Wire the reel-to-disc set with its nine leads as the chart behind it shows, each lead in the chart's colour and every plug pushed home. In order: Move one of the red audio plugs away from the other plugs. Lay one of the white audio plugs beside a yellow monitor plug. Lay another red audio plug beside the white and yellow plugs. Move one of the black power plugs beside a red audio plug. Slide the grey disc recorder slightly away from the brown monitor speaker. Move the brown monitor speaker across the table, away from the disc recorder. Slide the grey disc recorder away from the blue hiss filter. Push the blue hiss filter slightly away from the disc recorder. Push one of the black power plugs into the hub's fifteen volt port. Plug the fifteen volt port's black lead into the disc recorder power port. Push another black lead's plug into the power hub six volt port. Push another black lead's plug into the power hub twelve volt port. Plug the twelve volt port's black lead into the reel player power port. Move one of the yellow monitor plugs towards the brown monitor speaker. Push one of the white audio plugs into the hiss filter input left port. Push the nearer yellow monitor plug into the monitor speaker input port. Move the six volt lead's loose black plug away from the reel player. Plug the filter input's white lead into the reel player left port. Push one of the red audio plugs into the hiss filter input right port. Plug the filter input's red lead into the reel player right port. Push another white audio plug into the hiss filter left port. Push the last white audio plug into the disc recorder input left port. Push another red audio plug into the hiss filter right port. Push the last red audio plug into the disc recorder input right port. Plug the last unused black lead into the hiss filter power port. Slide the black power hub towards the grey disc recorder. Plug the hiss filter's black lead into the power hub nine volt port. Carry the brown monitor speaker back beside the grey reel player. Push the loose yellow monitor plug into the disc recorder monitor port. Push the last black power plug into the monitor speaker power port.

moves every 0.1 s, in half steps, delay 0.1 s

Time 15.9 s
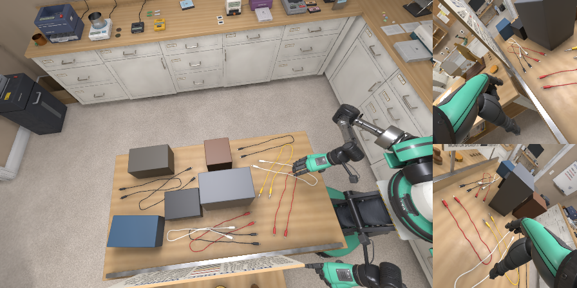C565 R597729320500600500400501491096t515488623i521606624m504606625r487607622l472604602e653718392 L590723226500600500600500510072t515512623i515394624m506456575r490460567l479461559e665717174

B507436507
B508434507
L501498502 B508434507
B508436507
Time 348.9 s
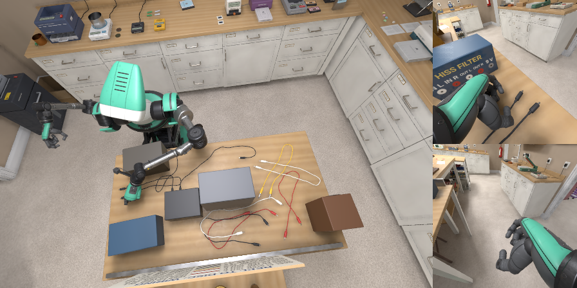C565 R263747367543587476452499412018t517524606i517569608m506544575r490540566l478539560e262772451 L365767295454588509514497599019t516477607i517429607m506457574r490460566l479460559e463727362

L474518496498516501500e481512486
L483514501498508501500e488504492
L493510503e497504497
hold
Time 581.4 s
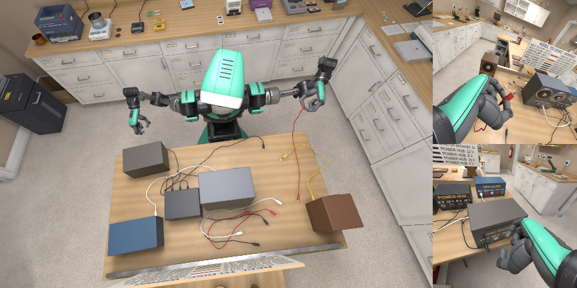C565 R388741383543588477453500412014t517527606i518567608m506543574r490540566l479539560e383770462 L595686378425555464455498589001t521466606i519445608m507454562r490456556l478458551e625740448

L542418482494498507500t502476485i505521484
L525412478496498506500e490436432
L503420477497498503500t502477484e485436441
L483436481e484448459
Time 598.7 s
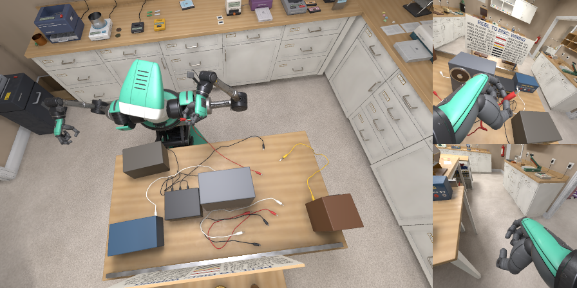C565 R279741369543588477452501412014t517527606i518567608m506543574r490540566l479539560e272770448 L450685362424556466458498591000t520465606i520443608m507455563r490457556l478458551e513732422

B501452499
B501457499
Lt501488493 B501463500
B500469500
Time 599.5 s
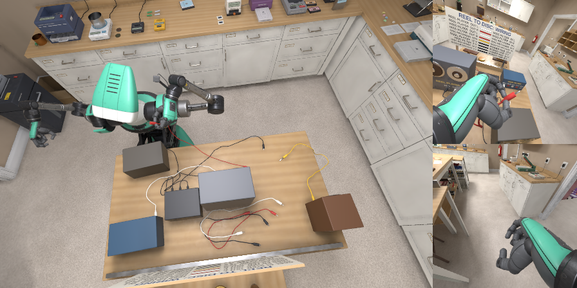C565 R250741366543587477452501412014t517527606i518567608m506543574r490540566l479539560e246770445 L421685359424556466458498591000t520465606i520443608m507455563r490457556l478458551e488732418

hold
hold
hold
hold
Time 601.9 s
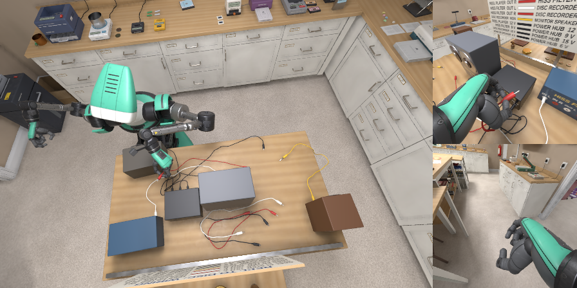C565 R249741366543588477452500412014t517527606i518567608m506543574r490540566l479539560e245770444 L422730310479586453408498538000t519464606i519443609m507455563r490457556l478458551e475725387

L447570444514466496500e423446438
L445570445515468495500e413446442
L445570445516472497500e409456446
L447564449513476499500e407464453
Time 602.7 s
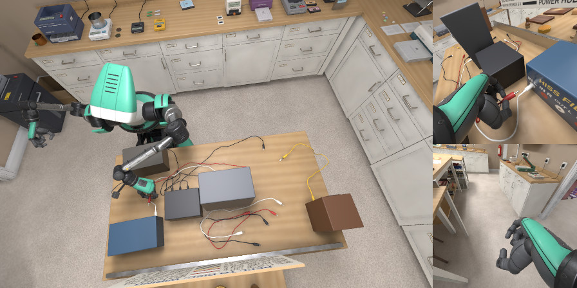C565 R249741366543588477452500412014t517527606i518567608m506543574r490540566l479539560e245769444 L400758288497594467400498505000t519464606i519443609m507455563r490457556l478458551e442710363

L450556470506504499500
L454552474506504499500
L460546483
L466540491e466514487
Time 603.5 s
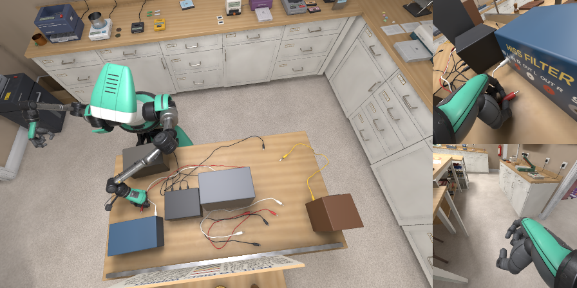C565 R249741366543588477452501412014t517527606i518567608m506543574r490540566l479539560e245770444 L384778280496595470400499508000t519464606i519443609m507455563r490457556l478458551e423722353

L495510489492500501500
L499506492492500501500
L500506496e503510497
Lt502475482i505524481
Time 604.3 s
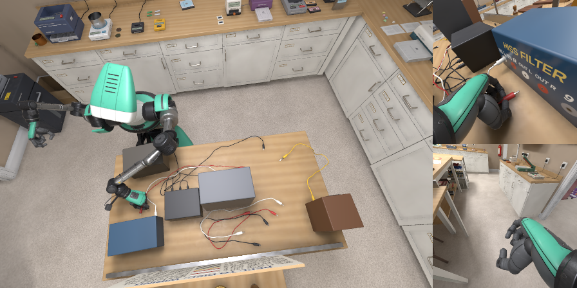C565 R249741366543588477452500412014t517527606i518567608m506543574r490540566l479539560e245769444 L384779278496594465400498508000t518463606i519443608m507455563r490457556l478458551e423723352

hold
hold
L500500500
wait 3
Lt503476483i505524482
Lt502484490i503516488m500500503r500501502l500501501
Lt500499497i500501496m500502507r500501504l501501503
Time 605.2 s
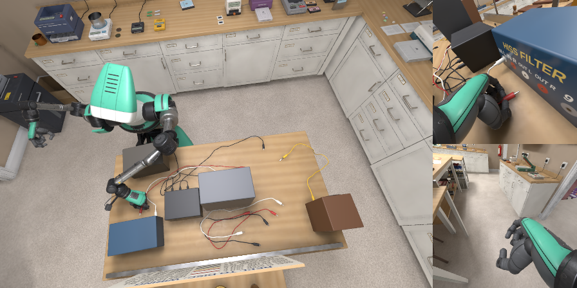C565 R249741366543588477452501412014t517527606i518567608m506543574r490540566l479539560e245769444 L384779278496594466400498508000t518463606i519443608m507455563r490457556l478458551e423723352

Lt499509500i498490499m499500508r500502508l501502508
Lt499511501i498489500m499500506l500501505
Lt499511502i498489501m500500505
Lt500504501i500496501r500500502l500500502
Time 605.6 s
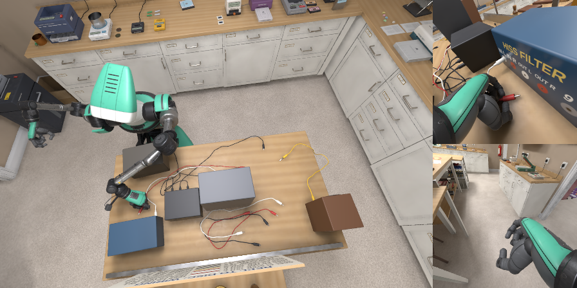C565 R249741366543588477452501412014t517527606i518567608m506543574r490540566l479539560e245769444 L384779278496594466400498508010t517471606i518435607m506456571r490459563l479460557e423723352

Li500500499m500500502r500500502
Lt500499500i500502500
Li500501500
hold
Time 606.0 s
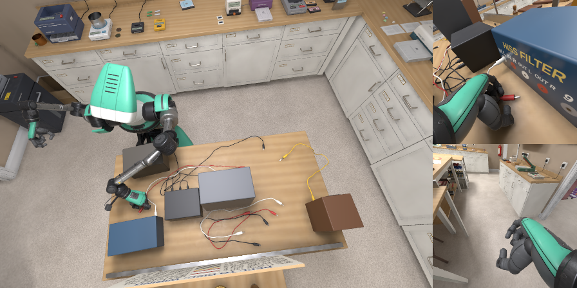C565 R249741366543588477452501412014t517527606i518567608m506543574r490540566l479539560e245769444 L384779278496594466400498508015t517475607i517432607m506456574r490459565l478460559e423723352

hold
L500498500
L500494500
L501488502
L501476506
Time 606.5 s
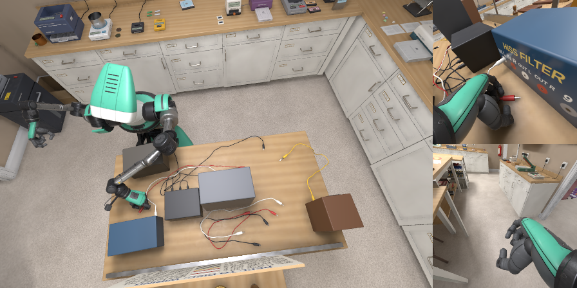C565 R249741366543588477452501412014t517527606i518567608m506543574r490540566l479539560e245769444 L384778278496594466400498508015t517474607i517432608m506456574r490459566l478460559e423723352

L503468512
L503468516
L500478515
L500490509
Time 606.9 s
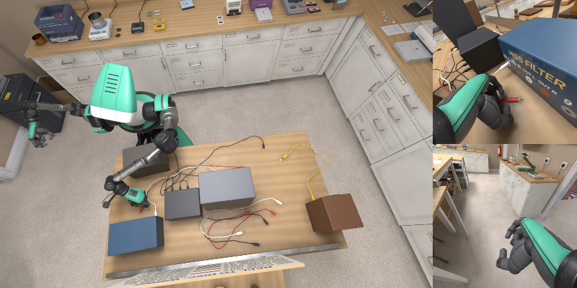C565 R249741366543588477452501412014t517527606i518567608m506543574r490540566l479539560e245769444 L384772281495594466400498508015t517474607i517432608m506456574r490459566l478460559e425721353

hold
hold
hold
L501498502
L501498502500502500500
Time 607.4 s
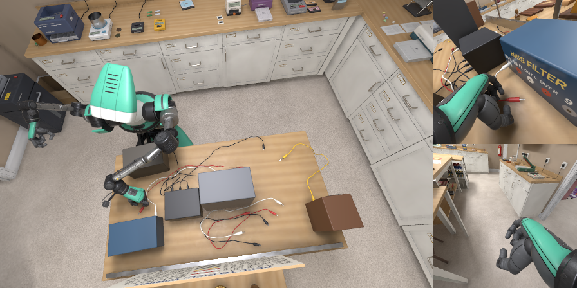C565 R249741366543588477452501412014t517527606i518567608m506543574r490540566l479539560e245769444 L384772281496594466400498508015t517474607i517432608m506456574r490459566l478460559e425720354

L502500499500506500500
L503502497500514500500
L505506496498524501500
L507506495496530502500
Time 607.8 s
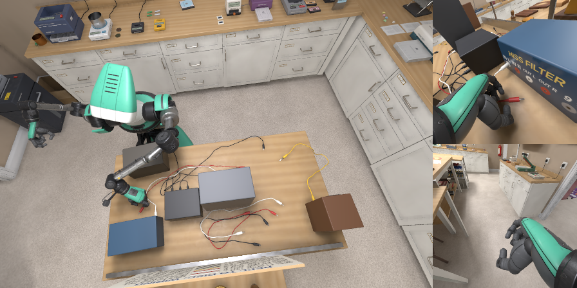C565 R249741366543588477452501412014t517527606i518567608m506543574r490540566l479539560e245769444 L384772281493594466401498515015t517474607i517432608m506456574r490459566l478460559e427720354

L508508494496534502500e545496513
L506508493496534502500e541494515
L504514494498528501500
L501518493498520501500
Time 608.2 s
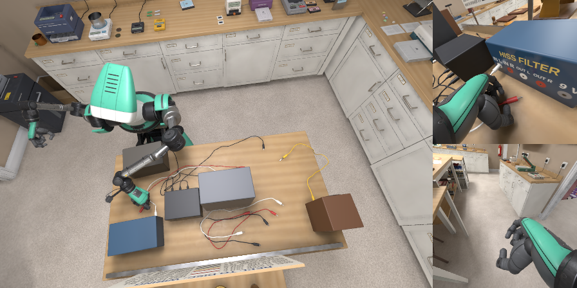C565 R249741366543588477452501412014t517527606i518567608m506543574r490540566l479539560e245769444 L385774279485593466407499538015t517474607i517432608m506456574r490459566l478460559e435719356

L499524492498510501500
L499524492498504501500
L498520495
L498514496
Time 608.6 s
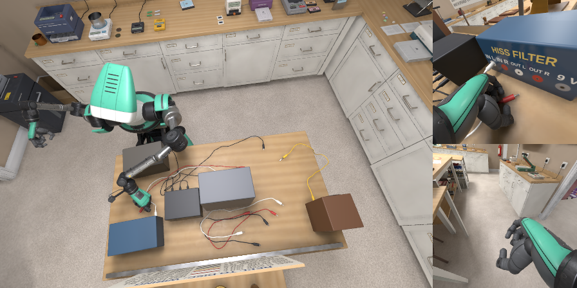C565 R249741366543588477452501412014t517527606i518567608m506543574r490540566l479539560e245769445 L385779278482593467410499544015t517474607i517432608m506456574r490459566l478460559e438721356

hold
Lt500499500
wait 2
L499502498t500497500i500503501
L499498498t500495500i500504501
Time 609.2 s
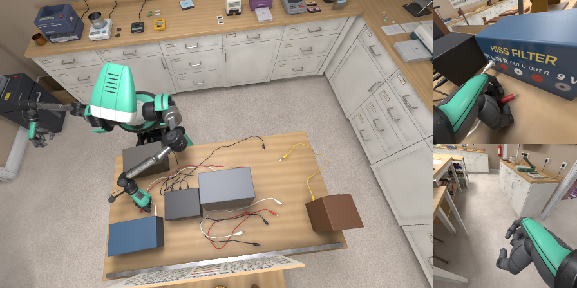C565 R249741366543588477452500412014t517527606i518567608m506543574r490540566l479539560e245769445 L385779278482593466410499544014t517474606i517432607m506456574r490459566l478460559e438722356

Li500505500
L498498501i500505500
Li500505500
Lt500499500i500505500
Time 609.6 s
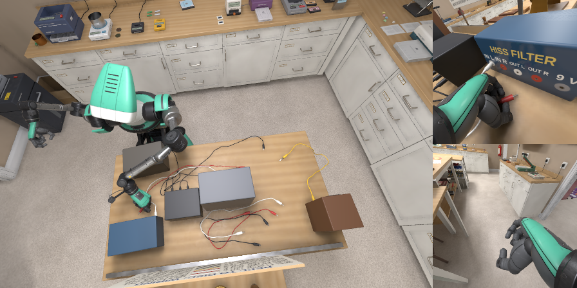C565 R249741366543588477452501412014t517527606i518567608m506543574r490540566l479539560e245769444 L385779277482593467410499544007t517469606i518437608m506456574r490459566l478460559e438722356

Lt501498500i501505500
Lt501497500i501505500
L500492500t500496500i501505500
L501484502t500497498i501504497
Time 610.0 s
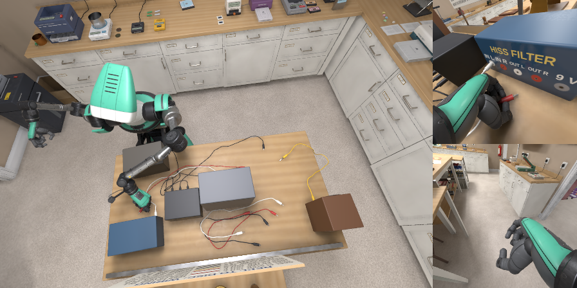C565 R249741366543588477452501412014t517527606i518567608m506543574r490540566l479539560e245769444 L385779277482593467410499544003t518467607i519442608m506456574r490459566l478460559e437722356

L503476503500496500500t502485492i503514491m500500497r500500498l500500498
L506472504500490500500t503477485i505521484r500500497
L511476506500480500500t503476484i505522483m500500497l501500497e487484499
L517484510499470498500t503475484i505523483m500500497r500500497
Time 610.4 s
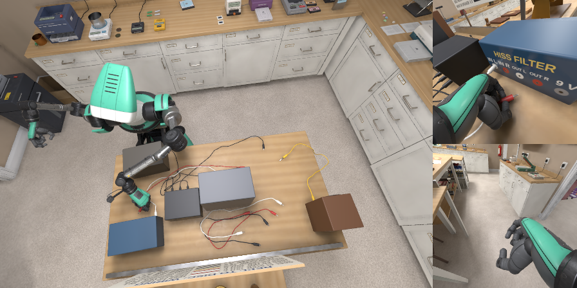C565 R249741366543588477452501412014t517527606i518567608m507543574r490540566l479539560e245769444 L386774278483593466409499541000t518465606i519444608m506456572r490459564l478460557e437720357

L520490511501466497500i506523482m500500497r500500497l501499498
L520494511501464497500t503477485i505522483m500500497l500499498
L520494511499464498500t503479486i505521484m500500497r500500497l500500498
L521494513499464498500t502481488i504519486m500500497l500500498
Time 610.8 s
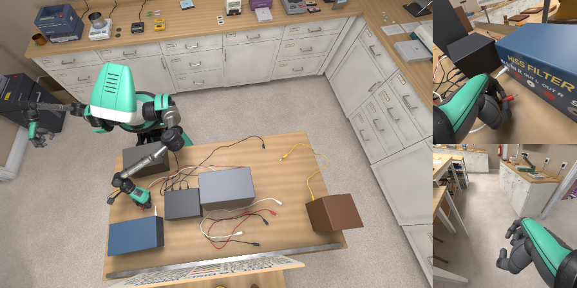C565 R249741366543588477452501412014t517527606i518567608m506543574r490540566l479539560e245769445 L390772280494593463401500516000t518465607i518444609m506456568r490459560l479460554e433719356

L521494513502464499500m500500497r500499497l500499498
L521494508502464499500m500500497l500499498e481500495
L520496500499470498500e478500494
L516498493499476498500i504519486m500499498r499499499l500499499
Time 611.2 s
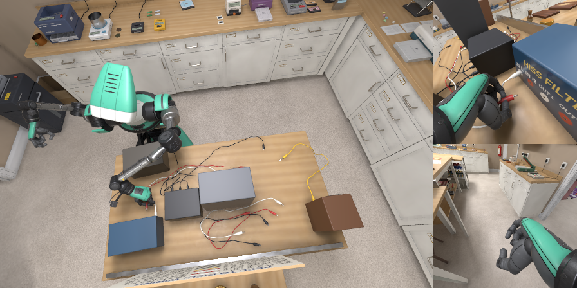C565 R249741366543588477452500412014t517527606i518567608m506543574r490540566l479539560e245769445 L394771282502593463400500493000t518465607i519444609m506456564r490459557l479459552e430720355

L511502486502486499500
L506502484
hold
L501500497
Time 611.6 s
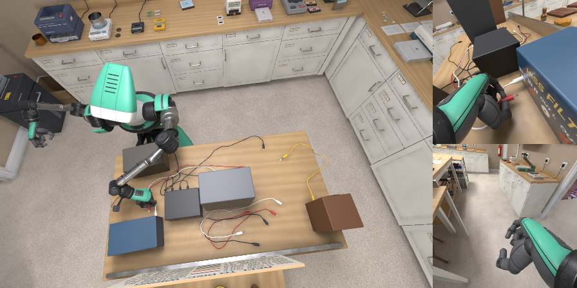C565 R249741366543588477452501412014t517527606i518567608m506543574r490540566l479539560e245769444 L397771280507593464402500482000t518465607i518444609m506455563r490458557l478458551e426721353

hold
hold
hold
R512500488498498501500
R526498474497496499500
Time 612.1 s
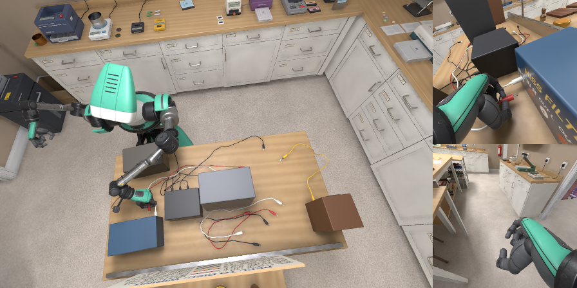C565 R249741365543588477452500412014t517527606i518567608m506543574r490540566l479539560e245769444 L397771279507593464402500482000t518465607i518444609m506455562r490458557l478458551e426721353

R544498450495494498500
R558498433492492497500e481486471
R567498425492490497500e476482465
R571498423492490497500e473476459
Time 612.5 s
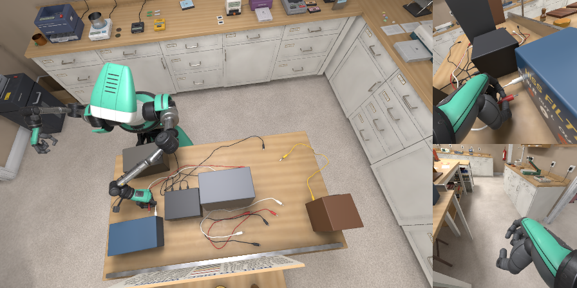C565 R259741354545586476457498410014t517527606i518567608m506543574r490540566l479539560e242767441 L397771279507593464402500482000t518465607i518444609m506455562r490458557l478458551e426721353

R572500420492490497500
R574496420489490496500
R574496420489490496500
R574498420489490496500
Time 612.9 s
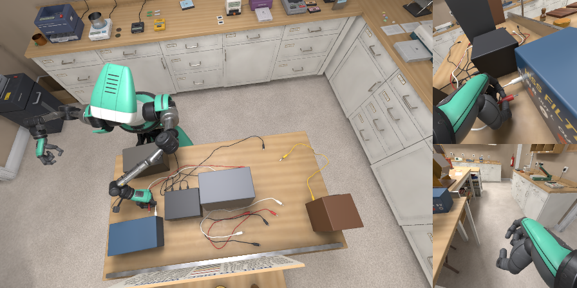C565 R275740338549584475464494407014t517527606i518567608m506543574r490540566l479539560e236761432 L397771279507593464402500482000t518465607i518444609m506455562r490458557l478458551e426721353

R574498420491490495500e478464435
R572498420491490495500e484464428
R571496419489492496500e487462425
R574496420489492494500
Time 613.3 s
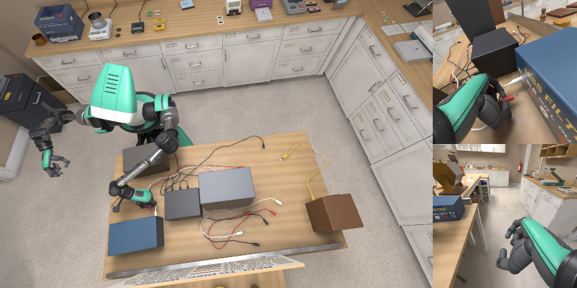C565 R292740319554581475472489405014t517527606i518567608m506543574r490540566l479539560e231750414 L397771279507593464402500482000t518465607i518444609m506455562r490458557l478458551e426721353

R574498420490490493500
R574498420491490495500
R571498419491490495500
R572496420490490493500
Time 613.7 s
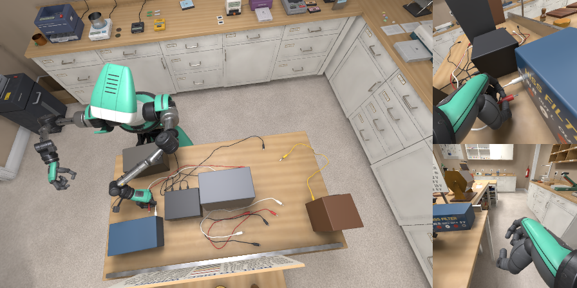C565 R305740305558578475478485404014t517527606i518567608m506543574r490540566l479539560e231744401 L397771279507593464402500482000t518465607i518444609m506455562r490458557l478458551e426721353

R572496420490490493500
R572498420491490495500e527472416
R573498418491490495500e532472418
R574496420490490493500e538474422
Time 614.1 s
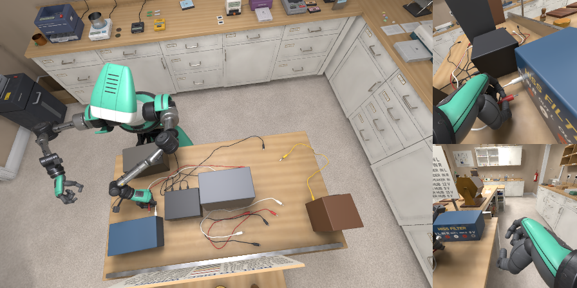C565 R321740288563574476486481403014t517527606i518567608m506543574r490540566l479539560e236738383 L397771279507593464402500482000t518465607i518444609m506455562r490458557l478458551e426721353

R572498420490490493500
R571496419490490493500
R571498419491490495500
R572496420491490495500
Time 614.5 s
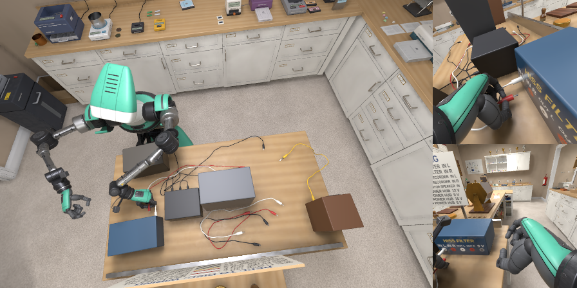C565 R336739272568570478493476403014t517527606i518567608m506543574r490540566l479539560e245734367 L397771279507593464402500482000t518465607i518444609m506455562r490458557l478458551e426721353

R572496420490490493500e565494434
R571496419492490492500e574498435
R571496419492490492500e580502439
R571498419492490492500
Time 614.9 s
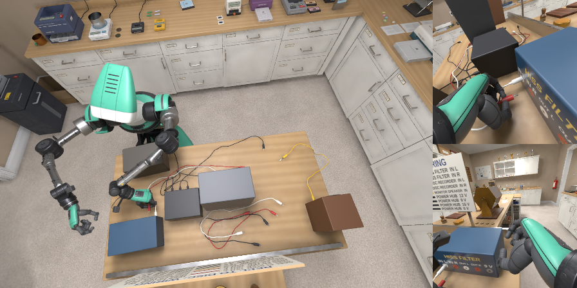C565 R352739255572566481500472404014t517527606i518567608m506543574r490540566l479539560e259733352 L397771279507593464402500482000t518465607i518444609m506455562r490458557l478458551e426721353

R569498419492490492500
R568502422493492494500
R556510434493494494500
R542520451496494495500
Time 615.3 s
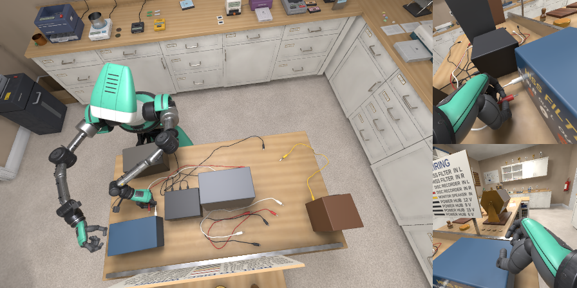C565 R368739238577562484507467406014t517527606i518567608m506543574r490540566l479539560e285738339 L397771279507593464402500482000t518465607i518444609m506455562r490458557l478458551e426721353

R522524471497498497500
R510522487
R500514496
hold
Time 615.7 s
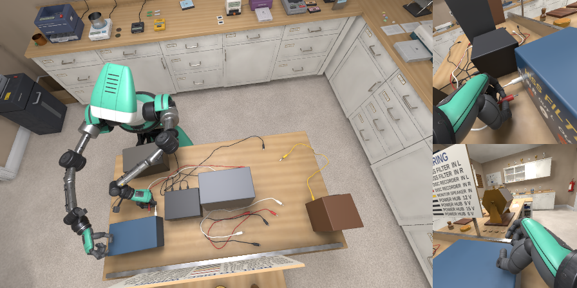C565 R371744234578561485508466406014t517527606i518567608m506543574r490540566l479539560e292741337 L397771279507593464402500482000t518465607i518444609m506455562r490458557l478458551e426721353

hold
hold
hold
R498504501
R498510501
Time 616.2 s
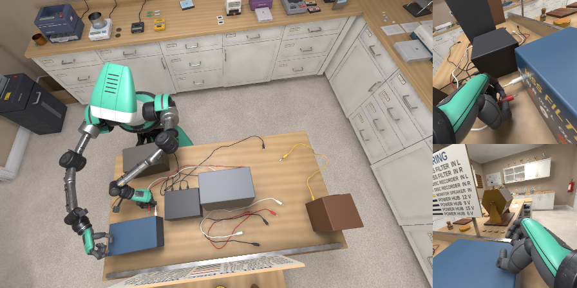C565 R371744234578561484507466406014t517527606i518567608m506543574r490540566l479539560e292741337 L397771279507593464402500482000t518465607i518444609m506455562r490458557l478458551e426721353

R501514502
R501514502
R500514500
R498514501
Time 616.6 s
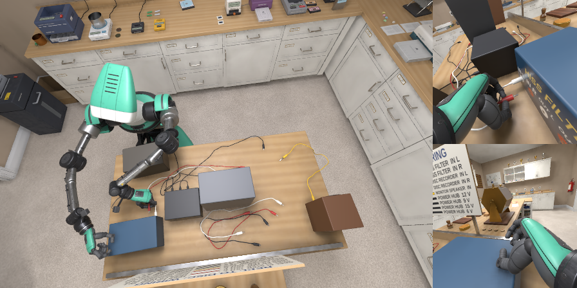C565 R371747234578560484507466406014t518527606i518567608m506543574r490540566l479539560e291743337 L397771280507593464402500482000t518465607i518444609m506455562r490458557l478458551e426721353

R500516500t499499501
R502518499
R504518498t497497501
R504520498t496496501
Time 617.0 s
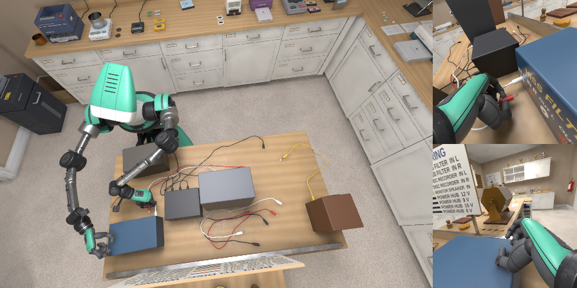C565 R370747235578560484507466406012t520529606i518567608m506543574r490540566l479539560e291743337 L397771280507593463402500482000t518465607i518444609m506455562r490458557l478458551e426721353

Rt495496501
Rt494495502
Rt493494502
Rt492493502
Rt491493502
R505522498t491492501 L499500494
Rt491492501 L499500487500498500500
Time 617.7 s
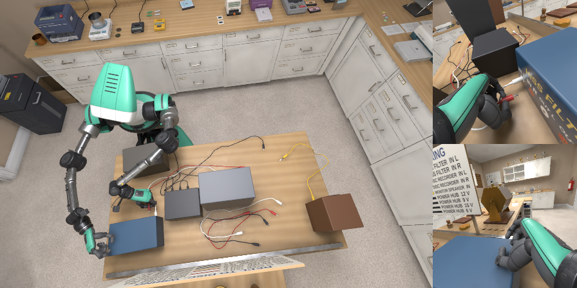C565 R371747235578560485507467406012t520529606i518567608m506543574r490540566l479539560e291743337 L397771280507593463402500482000t518465607i518444609m506455562r490458557l478458551e426721353

Rt491492501 L498500486
Rt490491501 L498500486
L498498486
R504526498t490490501 L500498485
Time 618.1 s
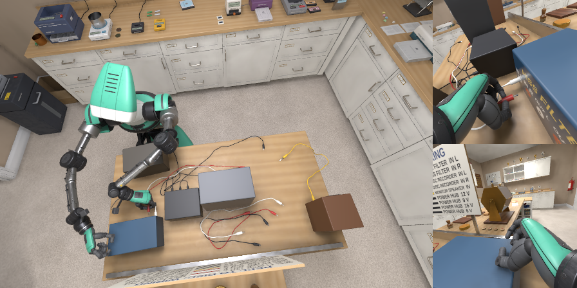C565 R371747235578560485507467406012t519529606i518567608m506543574r490540566l479539560e291743337 L397771278507593464402500481000t518465607i518444609m506455562r490458557l478458551e424722353

Rt490490502 L500498485
R503526497t489490502 L500500485498500501500
Rt489489501 L498500486
L498500486
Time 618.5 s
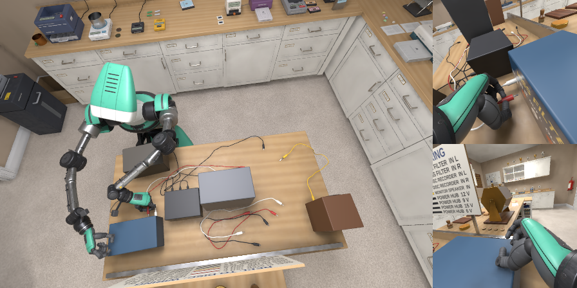C565 R371747235578560485507467406012t519528606i518567608m506543574r490540566l479539560e291743337 L397770275507593463402500481000t518465607i518444609m506455562r490458557l478458551e422723352

Rt489490500 L498500486
Rt490491500 L499500487
L500500489
L501500488
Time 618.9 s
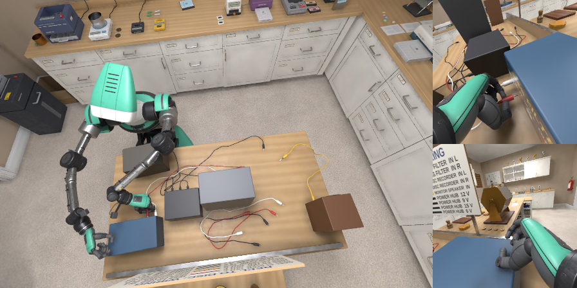C565 R371747235578560485507467406013t518528605i518567608m506543574r490540566l479539560e291743337 L397770273507593463402500481000t518465607i518444609m506455562r490458557l478458551e420723352

Rt491491500 L501502488
Rt492491500 L501502488
L501500487i505520485r500499499
Rt493490501 L501500487t503478485i505522482
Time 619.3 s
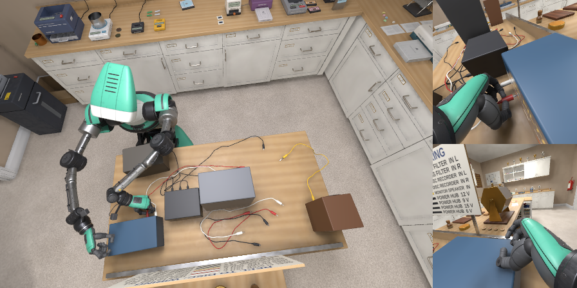C565 R371747235578561485507467406012t518528605i518567608m506543574r490540566l479539560e291743337 L397770271507593463402500481000t518465606i518444609m506455562r490458557l478458551e419724352

Rt494490501 L499502498t504476484i506524480
Rt495490501
Rt495490501
Rt496490501
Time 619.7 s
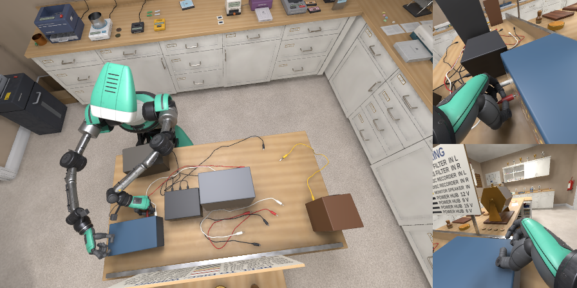C565 R371747234578561485507467406013t519528605i518567608m506543574r490540566l479539560e291743337 L397770271507592463402500481000t518465606i518444609m506455562r490457556l478458551e419724351

hold
Rt496490501
hold
Rt496490501
hold
